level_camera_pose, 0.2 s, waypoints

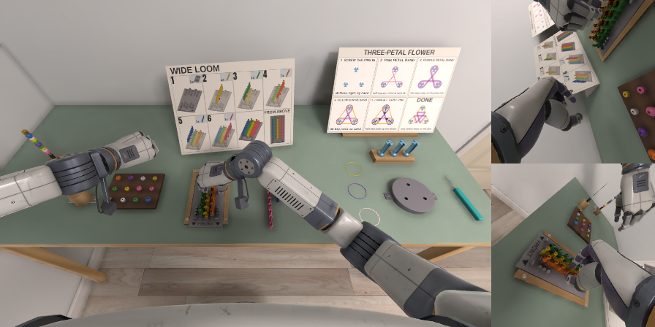R -100 591 341, -7 99 15, -99 -8 6, 5, tips 15 32 124, 16 60 124, 7 44 72, -10 40 65, -22 39 59. L -300 490 423, -31 61 73, -92 0 -39, 14, tips 15 -26 124, 15 -67 126, 6 -43 74, -10 -41 66, -21 -39 59. Base. Head 0 53. Camera 633, 0 80 61, 100 0 0
R475648335493599515401492506005t500500500i500500500m500500500r500500500l500500500 L425623356469561573408500461014t500500500i500500500m500500500r500500500l500500500 B500500500 E500500

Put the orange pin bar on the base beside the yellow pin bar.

R475647336493599515401492507007i499504502m499500502 L425623356470561573408500461014t500501500i500499500l501501499
